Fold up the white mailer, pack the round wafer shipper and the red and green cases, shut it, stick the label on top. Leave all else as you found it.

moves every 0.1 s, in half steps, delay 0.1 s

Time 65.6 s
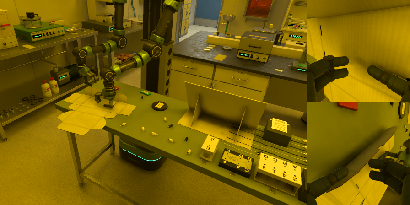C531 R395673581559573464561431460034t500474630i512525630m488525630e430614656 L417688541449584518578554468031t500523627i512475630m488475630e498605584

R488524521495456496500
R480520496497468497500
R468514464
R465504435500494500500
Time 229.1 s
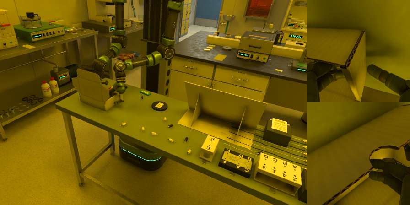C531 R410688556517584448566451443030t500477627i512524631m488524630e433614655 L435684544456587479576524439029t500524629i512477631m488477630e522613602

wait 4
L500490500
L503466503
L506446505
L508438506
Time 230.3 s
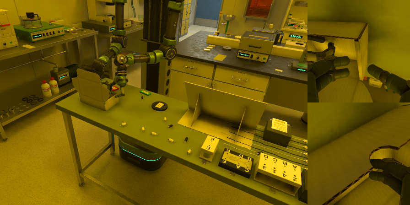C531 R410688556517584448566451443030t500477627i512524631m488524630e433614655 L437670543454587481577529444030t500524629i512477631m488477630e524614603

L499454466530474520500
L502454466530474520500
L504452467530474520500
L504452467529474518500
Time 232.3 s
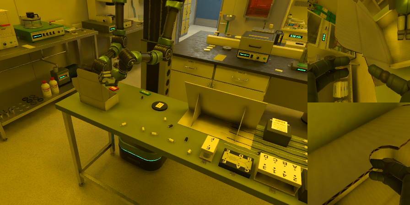C531 R410688556517584449566451443030t500477627i512524631m488524630e433614655 L425640524416554496545574551031t500525629i512477631m488476630e514610585

L458502523481500508500
Rt500473508 L476502514471500513500
L491502508465500518500
R503530513 L499502507462500521500
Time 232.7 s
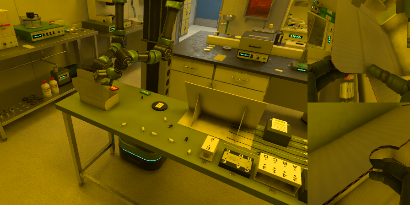C531 R410688556517584448566451443030t500477627i512524631m488524630e433614655 L418640527413548489540582541031t500525629i512476631m488476630e517611591

L499502507461500523500
L499500507461502523500i500501499
L501502506461504523500t500500501
L501502506460506521500
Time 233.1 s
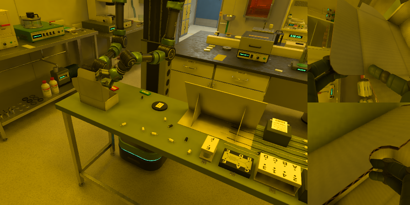C531 R410688556517584448566451443030t500477627i512524631m488524630e433614655 L419640528408534481529593523032t500525629i512474632m488476630e522613598

L501502506460506521500i500503498
L499504507460508521500t500501502
L499504507460510521500i500504497
L499506507460512521500
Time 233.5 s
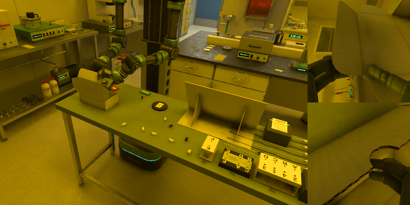C531 R410688556517584448566451443030t500477627i512524631m488524630e433614655 L420640530403515479516599497032t500525629i512474632m488476630e529614605

L499508507460514521500
L501512508461514520500t500501502i500505496
L501516508459516518500
L501520508461516517500
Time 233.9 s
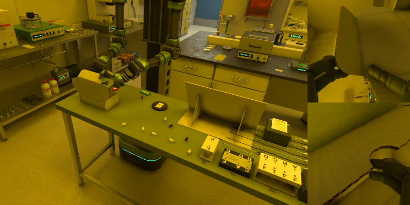C531 R410688556517584448566451443030t500477627i512524631m488524630e433614655 L420641531401499485503596473031t500523629i512474632m488476630e532614608

L499528507460518514500t500503503i500506496
L501540506463518511500t500505503i500506496
L500542503469514506500t500506503
L500532500t500507503i500507496
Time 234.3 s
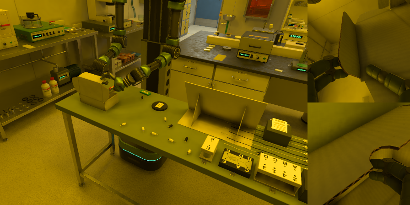C531 R410688556517584448566451443030t500477627i512524631m488524630e433614655 L421645533401488497491587452029t500521629i512475631m488476630e531614606

Lt500507502
hold
hold
Lt500504500
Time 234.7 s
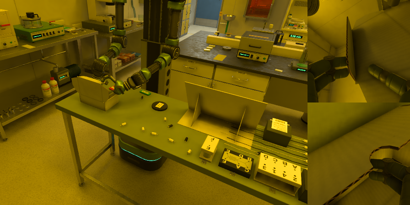C531 R410688556517584448566451443030t500477627i512524631m488524630e433614655 L421647533401488499490584447032t500526631i512476629m488476630e530614606

Li500505498
Lt500503500
Lt500502500
Li500505499
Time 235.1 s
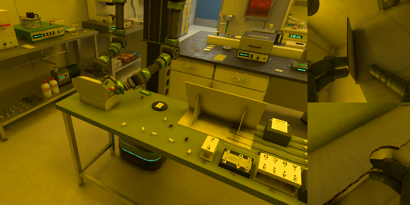C531 R410688556517584448566451443030t500477627i512524631m488524630e433614655 L421647533401488500490584447033t500527630i512477629m488476630e530614606

Lt500501500
hold
Rt500474508 Li500504499
Lt500500499
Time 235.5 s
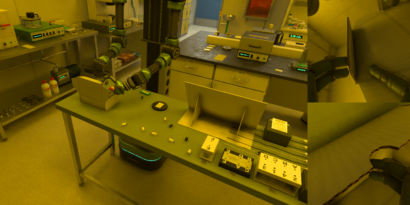C531 R410688556517584448566451443030t500477627i512524631m488524630e433614655 L421647533401487500490584447033t500527630i512477630m488476630e530614606

L498500499506498499500t500509499i500495499m500492500
L504490495520492498500t500510500i500493500
L512484492532488495500t500510500i500492500
L523484485535486495500t500508500i500494500
L533490478532488495500
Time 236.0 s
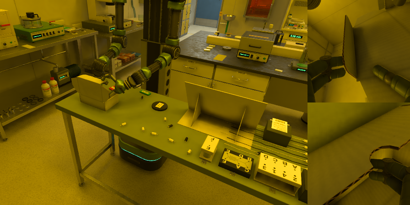C531 R410688556517584448566451443030t500477627i512524631m488524630e433614655 L423645532401490493493590458050t500535629i512468631m488469631e532614608

L541494472528490494500t500502500
L548502472522498492500t500490501i500501500m500508500
L554512474514512486500t500485500i500502500m500512500
L556522476510526482500t500485500m500512500
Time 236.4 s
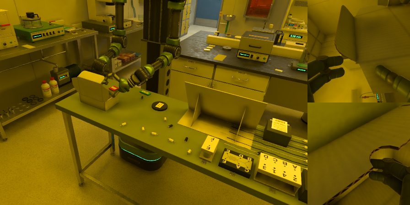C531 R410688556517584448566451443030t500477627i512524631m488524630e433614655 L431645527401496488499596473047t500533630i512466630m488471631e532614609

L554528474506534479500t500488500m500512500
L548532472506536479500i500502500m500501500
L541536469508536478500t500496498i500506499m500503499
L529540464508534478500t500498500i500503500m500503500
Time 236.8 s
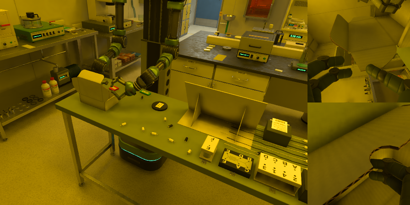C531 R410688556517584448566451443030t500477627i512524631m488524630e433614655 L441650523401508508506597477027t500519630i512468630m488482631e528613599

L519542461508534478500t500495500i500510500m500505500
L506544461507534475500t500496501i500511501
L495542462507534475500i500512500m500503500
L484540466506534474500t500499500i500506500m500501500
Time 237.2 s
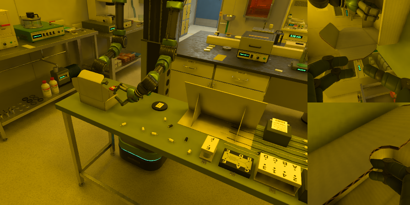C531 R410688556517584448566451443030t500477627i512524631m488524630e433614655 L444658517406520529514597479016t500515630i512478631m488486631e521610581

L473538470504532473500t500495497i500501498m500505498
L465534477503530471500t500499500i500502500m500501500
L459530484502530468500t500498499i500502499m500501499
L449520500501524473500t500496498i500505499m500503499
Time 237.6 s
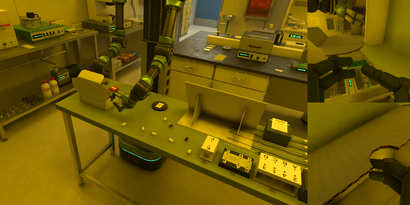C531 R410688556517584449566451443030t500477627i512524631m488524630e433614655 L441664512417531545524595479009t500512628i512482630m488489630e514603567

L438510519500516482500t500502501i500504501m500499501
L446504541499506492500i500503501
Rt500474508 L473498558
L501498568500494500500
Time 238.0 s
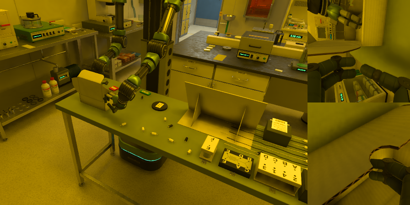C531 R410688556517584449566451442030t500477627i512524631m488524630e433614655 L431667516427541555533591476009t500513629i512487631m488488630e506598562

L517500571500486500500m500499500
L517502568500476500500
L505496561500468500500
L490488551502460501500i500498501
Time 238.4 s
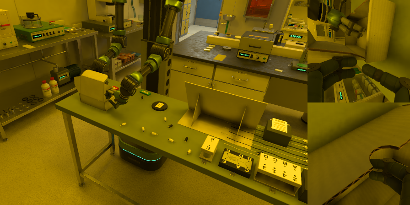C531 R410688556517584449566451442030t500477627i512524631m488524630e433614655 L434667527422541547536591479009t500514630i512488630m488487631e514608579

L473476543500456503500
L461468538500454503500
L453468539499456502500
L446472531500456500500i500497502
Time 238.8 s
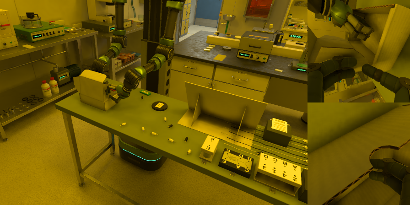C531 R410688556517584449566451443030t500477627i512524631m488524630e433614655 L429663534412541525539591489009t500514630i512488630m488488630e521612594

L441478516500456500500i500499501
L439486499500458500500m500497502
L440494485500460500500i500501499
L451498481500468500500m500497502
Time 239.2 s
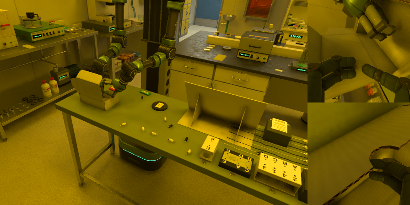C531 R410688556517584448566451443030t500477627i512524631m488524630e433614655 L421659537409541503541591498009t500514630i512486631m488489630e523613598

L470500486500480500500
Lm500497502
hold
hold
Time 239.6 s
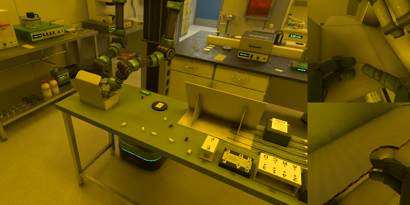C531 R410688556517584448566451443030t500477627i512524631m488524630e433614655 L415659534409541490541591505009t500514630i512487630m488488630e521613598

Lm500497501
Lm500497501
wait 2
Rt500475508 L511500509500512500500
L525500523500524500500
L538502533500532500500
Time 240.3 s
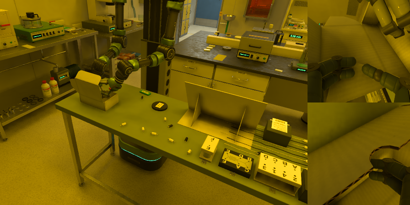C531 R410688556517584448566451443030t500477627i512524631m488524630e433614655 L416659535409541493541591503010t500514630i512487630m488486631e522613598

R503528513 L542506540500532500500
R502516507 L545508547500532500500
R502504504 L546508555501530498500m500501500
R500492503 L544490572497522495500
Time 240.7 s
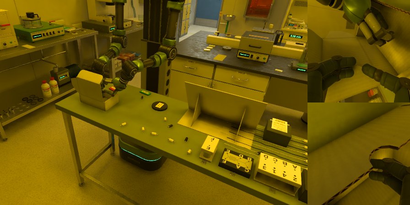C531 R410687555518584449566451442031t500476628i512524631m488524630e433614655 L424660543409541511540591495011t500514630i512487630m488485631e526614601

R499482502 L542466588495512491500t500502500i500498500m500500499
R497468503 L539452601490506487500
R499458504t500487503 L537450607488506483500t500503500i500497500m500498499
R497448503498498493500t500495501 L529460604485508477500m500498500
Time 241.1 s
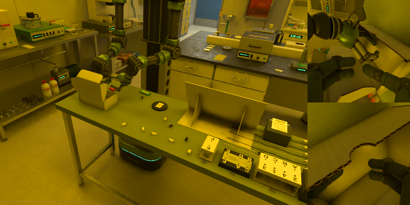C531 R410684555518584449565451442047t500460634i512524631m488524630e433614656 L431655556413546517544589489012t500515630i512486630m488486631e533614609

R494442501497498487500t500507496i500499500m500499500 L518474589481508472500t500503500i500497500m500497500
R485442503498496483500t500519495 L497500557478508470500
R469446506496496479500t500519495i500498500m500497500 L477526522477508468500t500504500i500496500m500496500
R446456516496494476500t500516497i500498500m500498500 L455550489477510468500
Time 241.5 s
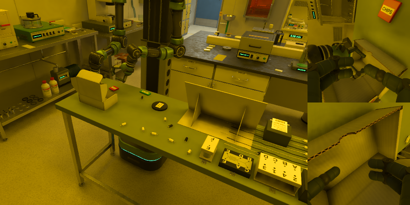C531 R408673556525582448562445444041t500465631i512523631m488524630e433614656 L434651572423563513559577475019t500519630i512483631m488483631e539613612

R425468526493494474500t500499500m500499500 L440568466478510467500t500504500i500496500m500496500
R405482534491492470500t500503498i500494499m500494499 L434576451478510467500t500502500
R390496537488490470500t500505500i500496500m500496500 L433580446477508468500t500503500i500497500m500497500
R381508535488488470500t500506499 L436580448477508468500
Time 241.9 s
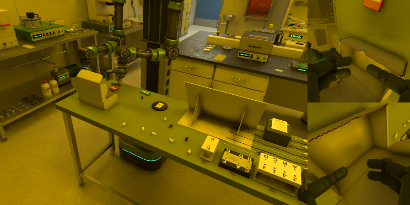C531 R395667560541574446554433449030t500473629i512520630m488520630e428613652 L424664566439579508571559462026t500522630i512479631m488479631e522613603

R381518529487488471500t500505500i500497500m500497500 L438578452477508468500t500504500i500496500m500497500
R389520516484488472500t500505500i500498500m500498500 L445570466477508468500i500497500m500497500
R401518502483488473500t500501500i500499500m500499500 L455562479478508470500t500502500
R419510483485488477500t500505498i500496499m500497499 L475556493485506477500
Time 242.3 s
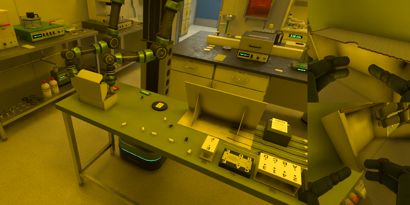C531 R374670564558559444543419460020t500480629i512517630m488517630e412609642 L413678557455589499578538451033t500526630i512475631m488476631e503609597

R437502464485490480500t500505500i500496500m500496500 L491552498492502488500
R454488442485490483500t500504500 L504546501
R468478428484492485500t500501501i500500501m500500501 L509540502
R483480442489494491500t500502499i500497499m500498500 L510536503
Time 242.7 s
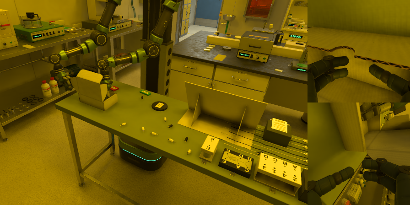C531 R363671558568546443535411470013t500484629i512514630m488514630e398602634 L411686557463593495580529448034t500526630i512475631m488475631e497607596

Rt500502500i500499500m500500501 L512534504
Rt500503499i500497499m500498499 L509530508
Rt500506497i500495498m500495498 L508526509t500505504
Rt500500501i500501500m500500501 Lt500508507
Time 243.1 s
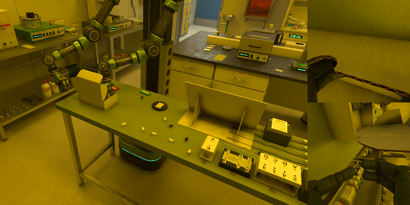C531 R361668551572541443532409475009t500487628i512512630m488513630e390594626 L412690556462592494580529448027t500519624i512475631m488475631e497607596

Ri500502501m500501501 Lt500511508
Lt500514510
Lt500516510
R501498498 Lt500519511
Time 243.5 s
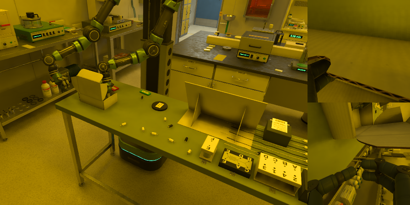C531 R361668551571541443532409475009t500487629i512512630m488512631e390595627 L412690557463593494580529448025t500517623i512475631m488475631e497607596

R501498496 Lt500521511
Lt500523512
R501498496 Lt500524512
Lt500525511
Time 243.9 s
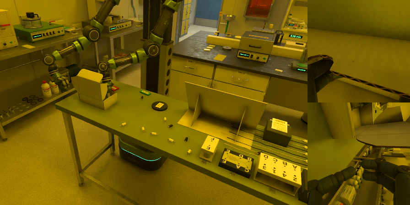C531 R361668551571541443532409475009t500486629i512513631m488513631e389594626 L412690557463593494580529448026t500518625i512475631m488475631e497607596

Lt500525510
Lt500526510
Lt500527509
R495498509 Lt500528509
R484494526 Lt500528509
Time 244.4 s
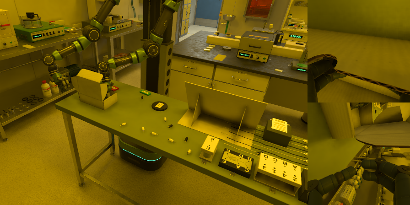C531 R360668551571541443532409475009t500486629i512513631m488513631e389594626 L412689558463593494580529448028t500520626i512475631m488475631e496606596

R495494522 Lt500528509
R528496500 Lt500529509
R555498496 Lt500529508
R563498518 Lt500529508
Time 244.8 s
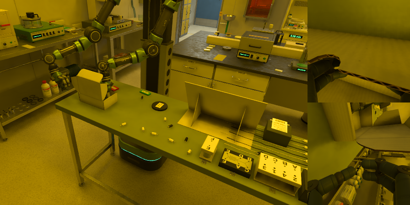C531 R363667554571541443532409475010t500486629i512513631m488513631e394598630 L411689558463593494580529448029t500522626i512475631m488475631e496606596

R557498541500506500500 Lt500529508
R554502554500514500500
R553498543500526497500 Lt500530508
R553486520500536497500
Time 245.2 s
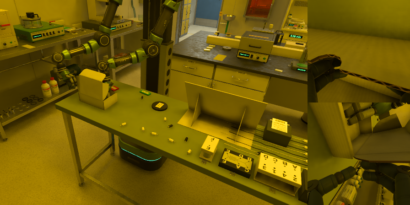C531 R372667560568541439531409473009t500486629i512512630m488513631e404606638 L411689558463593494580529448030t500522626i512475631m488475631e496606596

R558472495498542499500i500502501
R566464479500544500500
R568464467500546500500i500503501
R565468455500546500500
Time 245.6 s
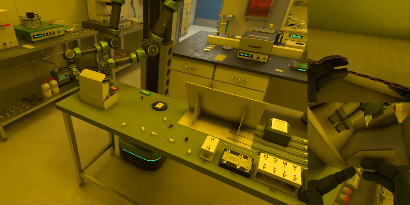C531 R383661559548541422522409465009t500486629i512511630m488513631e425613652 L411689557463593493581528448035t500527627i512475631m488475631e496606595

R550478448498542499500i500503501 Lt500524508
R531490443498536499500i500503501 Lt500523508
R515498450498526499500i500501500 Lt500522508
R506502467500516500500i500499500 Lt500521508
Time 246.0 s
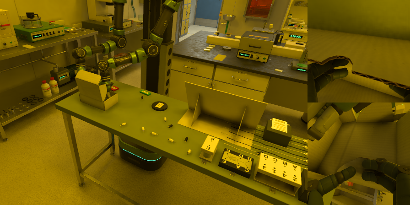C531 R389659550529540413512409461010t500486629i512514631m488512630e431614657 L412689557463593493581528448036t500528627i512475631m488475631e496606595

Rm500502501 Lt500520508
Lt500519508
Lt500518509
Rm500503502 Lt500517509
hold
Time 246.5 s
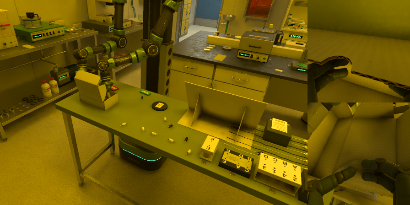C531 R389659549526541412511409461009t500486629i512513631m488512630e431614657 L412689557464593493581527447035t500527627i512475631m488475631e496606595

Lt500517509
Lt500517508
Rm500504503
Lt500517508
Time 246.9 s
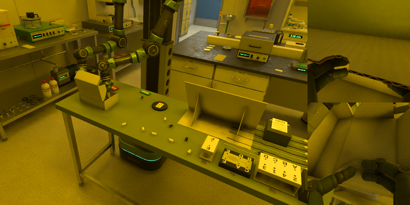C531 R389659549526541412511409461009t500486629i512513631m488512630e431614657 L412689557464593493581527448033t500525628i512475631m488475631e496606595

hold
hold
R501500524500484500500 Lt500516509
R501500552500470500500 L506530505
